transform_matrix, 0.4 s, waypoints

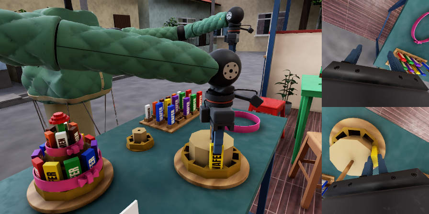R 903 -163 107, 1 0 -100, 55 -84 1, 15. L 716 540 268, 0 0 -100, 12 -99 0, 74. Base. Camera 1057 -616 391, -56 76 -34, 81 58 -4
right matrix: 0.837 0.548 0.008 0.903 0.548 -0.837 -0.003 -0.163 0.005 0.007 -1.000 0.107; gripper: 0.015
left matrix: 0.993 0.119 -0.003 0.716 0.119 -0.993 0.000 0.540 -0.003 0.000 -1.000 0.268; gripper: 0.074
base: 0.000 0.000 0.000

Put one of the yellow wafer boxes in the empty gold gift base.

right matrix: 0.837 0.548 0.006 0.903 0.548 -0.837 -0.004 -0.163 0.003 0.007 -1.000 0.106; gripper: 0.030
left matrix: 0.993 0.119 -0.003 0.716 0.119 -0.993 0.000 0.540 -0.003 0.000 -1.000 0.267
